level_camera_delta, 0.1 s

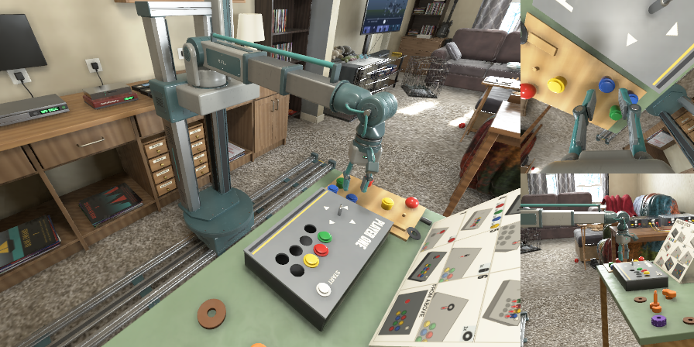R 276 436 575, -1 100 0, -99 0 13, 38. Base. Camera 513, 0 57 82, 100 -1 0

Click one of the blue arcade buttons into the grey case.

R500510500 B500500500
